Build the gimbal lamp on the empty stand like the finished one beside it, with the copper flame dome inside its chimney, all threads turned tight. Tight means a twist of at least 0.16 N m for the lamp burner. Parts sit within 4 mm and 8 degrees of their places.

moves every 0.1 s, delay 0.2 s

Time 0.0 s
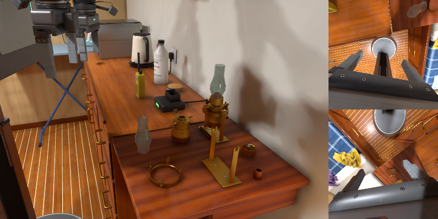C526 R439544393500600500507500600110e438466332 L435553462500600500493500400110e460461515

hold
B500500504
B500500513
B501500526
L500500502 B501500539
R501500503 B502500551
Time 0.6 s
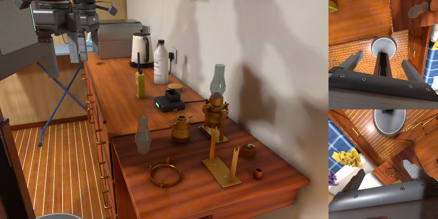C526 R441544396500600500504500600110e442466335 L435553465500600500496500400110e458461519

B502500560
B502500568
B502500573
B502500576
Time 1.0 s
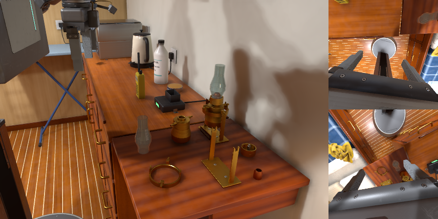C526 R449544412500600500486500599110e461466351 L431553478500600500514500401110e444461535

B503500578
B503500577
B502500574
B502500568
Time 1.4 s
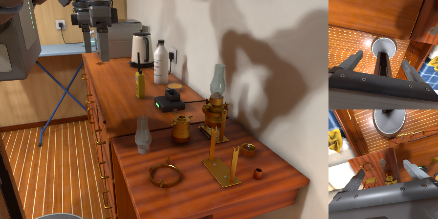C526 R456544433500600500464500593110e481466377 L423553494500600500536500407110e423461552

B502500559
B502500550
B501500539
B501500527
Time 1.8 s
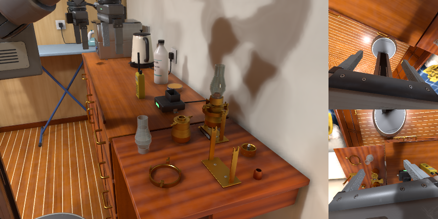C526 R457544451500600500448500585110e492466401 L414553505500600500552500415110e404461562

B500500513
R500500498
L501500498
hold
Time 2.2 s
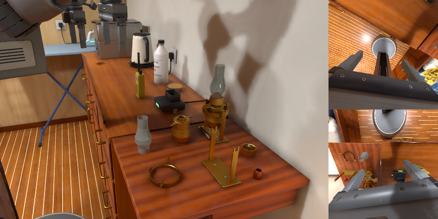C526 R457544456500600500444500583110e495466408 L411553508500600500556500417110e398461564

hold
hold
hold
hold
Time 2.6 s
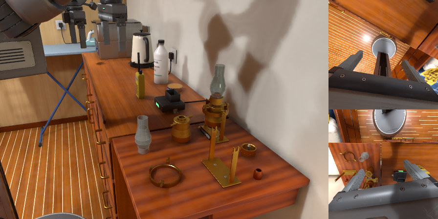C526 R457544456500600500444500583110e495466407 L412553508500600500556500417110e398462564

hold
R500499499
R501492499500503500500e494490493
R503485497500506500500e489481485
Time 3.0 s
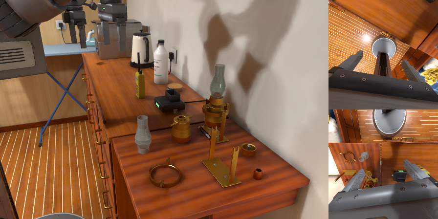C526 R457544456500600500444500583110e495466407 L412553508500600500556500417110e398462564

R509485492500509500500e488480477
R514492487500511500500e491486472
R520503483500514500500e493493470
R523511481500516500500e494496471
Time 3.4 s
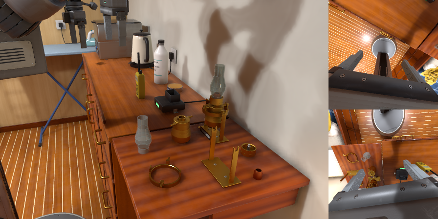C526 R461540452500600500455500589110e491460399 L411553508500600500556500417110e398462564

R525517481500518500500e498501474
R523520482500519500500e504510478
R521522483500520500500e508517481
R520523483500520500500e508519483
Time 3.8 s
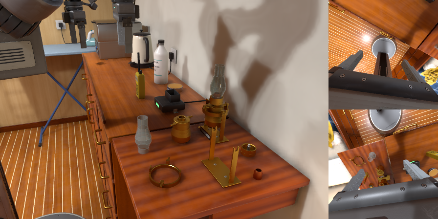C526 R469545446500600500475500597110e490460389 L412553508500600500556500417110e398461564

R519522483500520499500e504512484
R518522483500520499500e502510485
R516520484500520500500e502512485
R515520484500520500500
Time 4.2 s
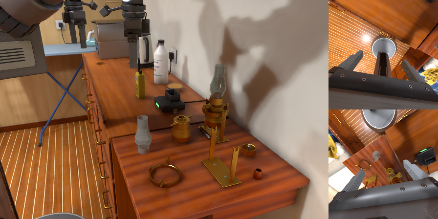C526 R477554439500600500502500600110e492466382 L412553508500600500556500417110e398462564

R515520484500520500500
R514521483500520500500
R513521482500521500500
R512520482500520499500
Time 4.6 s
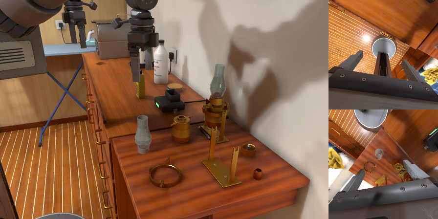C526 R483563433499600500530500595110e494474376 L412553508500600500556500417110e398462564

R511520482499520499500
R511519482499520500500
R510520481500521500500
R510520480500521500500
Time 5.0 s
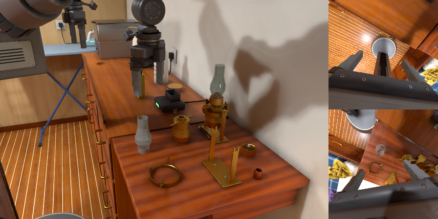C526 R487571426500600500555500584110e495481369 L412553508500600500556500417110e398462564

R509521479500520499500
R509520479500520500500
R508521479500520500500
R508521479500520500500
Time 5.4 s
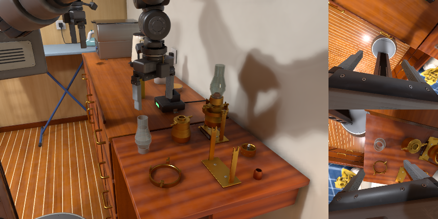C526 R491579418500600500576500565110e494489361 L412553508500600500556500417110e398462564

R507523478500520499500
R508523477500520499500
R507525476500520500500
R508526477500520500500
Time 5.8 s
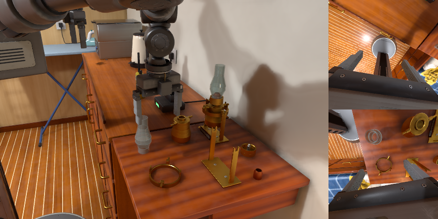C526 R494588409500600500591500542110e491497353 L412553508500600500556500417110e398462564

R508530477500520500500
R508532478500520500500e491524485
R506534481500518500500e493525489
R505533485500515500500e496522493
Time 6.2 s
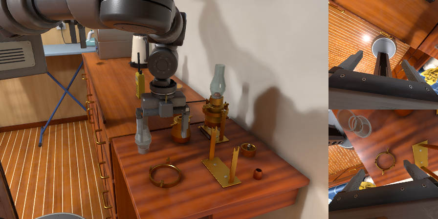C526 R498601399499600500599501512110e487505346 L412553508500600500556500417110e398462564

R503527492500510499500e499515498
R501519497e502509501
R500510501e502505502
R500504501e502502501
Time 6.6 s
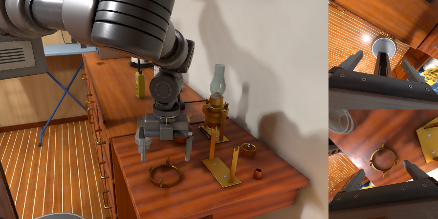C526 R499610396500600500600500500110e486512344 L412554507500600500556500417110e398462564

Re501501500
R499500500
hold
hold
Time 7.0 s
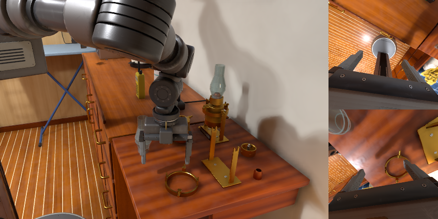C526 R499611396500600500600500501110e487512345 L412553508500600500556500417110e398462564

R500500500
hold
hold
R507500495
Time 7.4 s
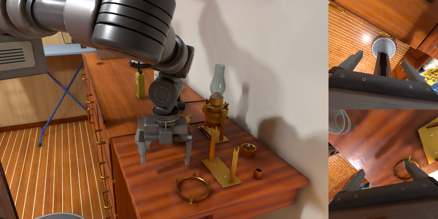C526 R499611396500600500600500501110e487512345 L412553508500600500556500417110e398462564

R515500489
R523499482
R527499479
R524500482
R517500487499501500500
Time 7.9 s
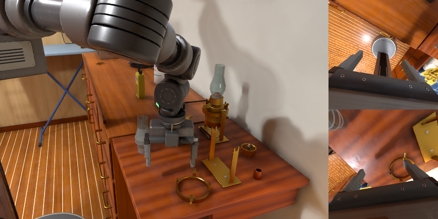C526 R505611391500600500600500501110e484513342 L412553508500600500556500417110e398462564

R509500494
R504499497
hold
R500500500
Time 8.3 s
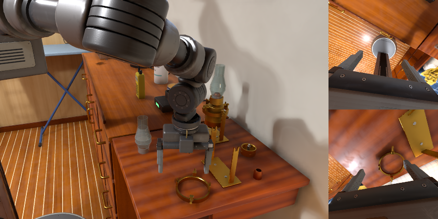C526 R511611387500600500600500500110e484513342 L412553508500600500556500417110e398462564

hold
hold
hold
R507500495
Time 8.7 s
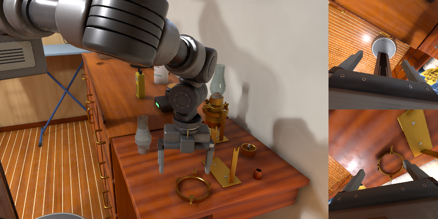C526 R511612386500600500600500500110e484513342 L412553508500600500556500417110e398462564

R513501490
R515506488
R513513490501499500500
R508521495
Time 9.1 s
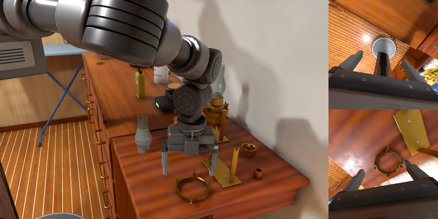C526 R516613383500600500600500500110e484513342 L411553508500600500556500417110e398462564

R503525498
R500522500
R499515500
R499508501
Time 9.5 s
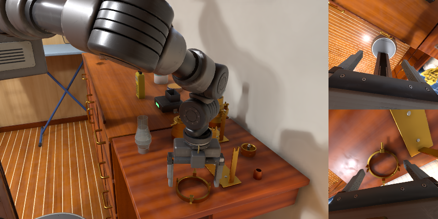C526 R517621382499600500600501501110e486516344 L412553508500600500556500417110e398462564

R500504500
hold
hold
hold
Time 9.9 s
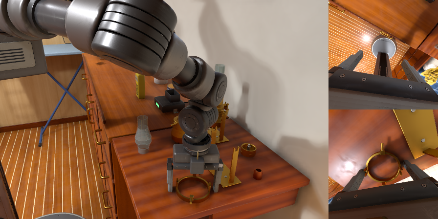C526 R517623382500600500600500501110e487516345 L412553508500600500556500417110e398462564

R500499501500500500477
hold
hold
hold
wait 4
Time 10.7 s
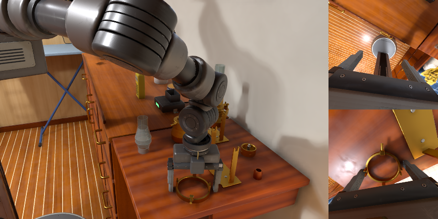C526 R517623382500600500600500501092e487516345 L412553508500600500556500417110e398462564

hold
hold
R499500500500500500494
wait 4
R500491500
R500482500
R501469500500496499500
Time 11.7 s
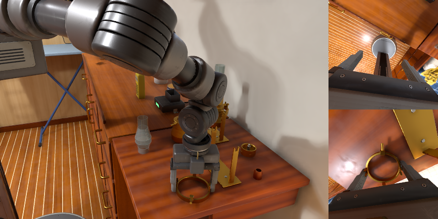C526 R517623382500600500600500501092e486516344 L412553508500600500556500417110e398462564

R501459501500492500500
R504450504499488500500
R508446508499486500500
R515447514499483500500
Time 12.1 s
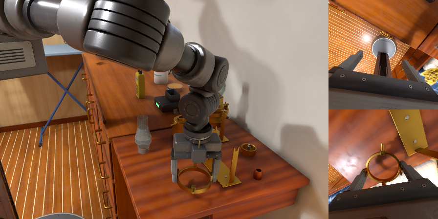C526 R518610382500600501600500508092e483512340 L412553507500600500556500417110e398462564

R521451520500482500500
R529458526500482500500e520472529
R534465530499483500500e524468538
R534476529499486500500e523473540
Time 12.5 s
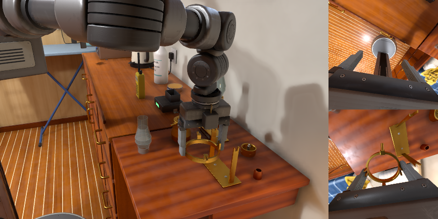C526 R526589390500600501594500533092e487505346 L412553507500600500556500417110e398462564

R530488528499488500500
R523503520500491500500
R515513513500494499500
R507517505
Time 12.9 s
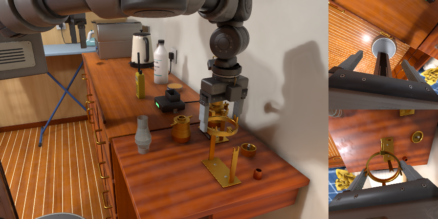C526 R537582399500600499588500547092e495498361 L412554508500600500556500417110e398462564

R502514501
R500509500501499500500
R499505500
hold
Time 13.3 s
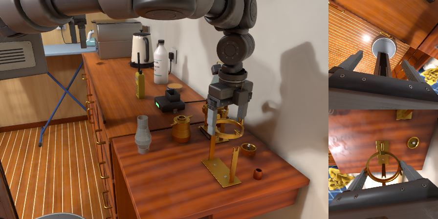C526 R540589401500600500586500551092e497500363 L412553507500600500556500417110e398462564

hold
hold
R499505501
R498511501501499501500
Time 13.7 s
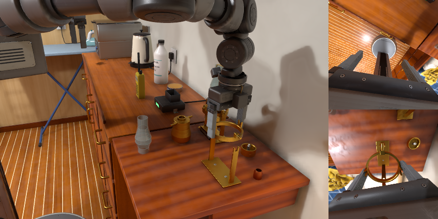C526 R540590402500600500586500551092e497501363 L412553508500600500556500417110e398462564

R499514501
R500514500
R500513501
R499513500
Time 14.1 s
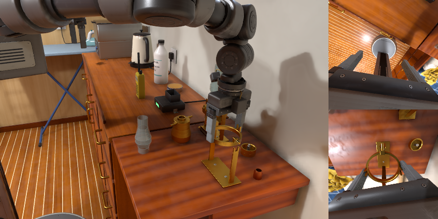C526 R539594402499600501585500552092e498503364 L412553508500600500556500417110e398462564

R499511500
R499509500
R500505500
hold
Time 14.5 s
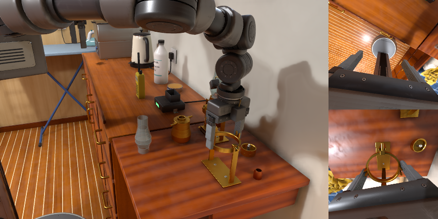C526 R539599402499600501585500552092e498505364 L412553508500600500556500417110e398462564

hold
hold
R499500500500500500518
hold
hold
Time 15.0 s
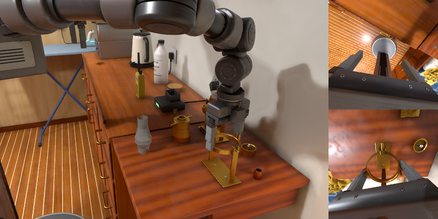C526 R539600402499600501585500552098e498505364 L412553508500600500556500417110e398462564

R500500500
R500496500
R500488500
R500476500500501500470
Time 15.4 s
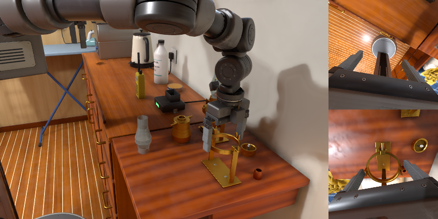C526 R539599402499600501585500552110e498505364 L412553508500600500556500417110e398462564

R500464500500503500500
R499459501500505500500
R499460501499507500500e496480498
R496470505499508500500e497480501
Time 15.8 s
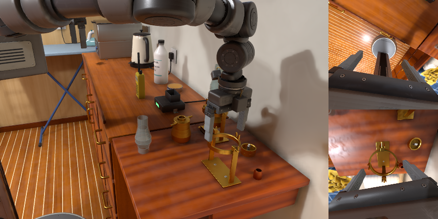C526 R539587402500600501587500549092e497500362 L412553508500600500556500417110e398462564

R493482512500508500500e500484506
R487495522500509500500
R481505531500512500500
R476511539500515500500
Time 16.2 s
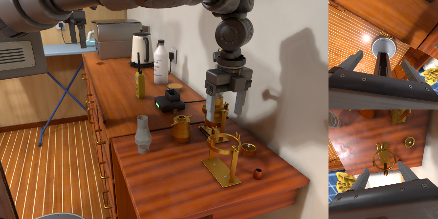C526 R537579406500600501592500539080e496494363 L412553508500600500556500417110e398462564

R473514544499517500500
R471515547500518500500
R470515549500518500500e511502531
R471514547500517501500
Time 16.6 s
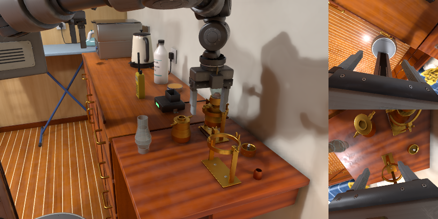C526 R525585425500600500599500515080e500496372 L412553508500600500556500417110e398462564

R472514546500516500500
R475514540501513500500
R479514532501510500500
R487513521501506500500
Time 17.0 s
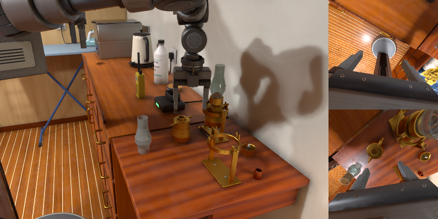C526 R516590440500600500600500497080e504498386 L412553508500600500556500417110e398462564

R494514509500503500500
R499511502
R500507500
R500503500
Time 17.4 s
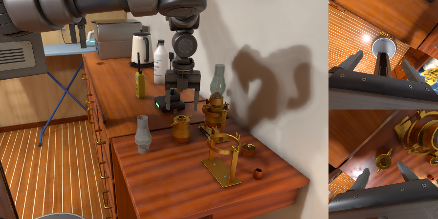C526 R512595446500600500600500491080e505501391 L412553508500600500556500417110e398462564

hold
hold
hold
R501506500
R501513499500501501500
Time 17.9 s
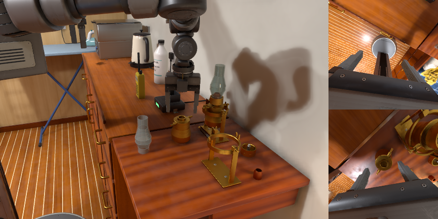C526 R512596446500600500600500491080e505502391 L412553508500600500556500417110e398462564

R501520499
R500522500
R500519500
R500513500
